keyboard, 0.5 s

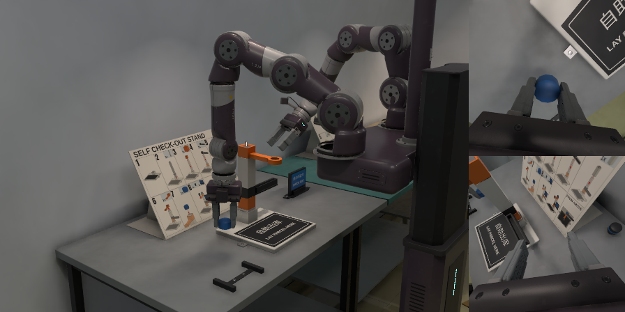R 145 451 1742, -67 67 -32, -44 0 90, 67. L -35 581 1346, 0 100 0, 99 0 -16, 38. Base. Camera 676, 0 27 96, 100 1 0

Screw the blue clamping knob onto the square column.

L> d15 r58 w38 x38
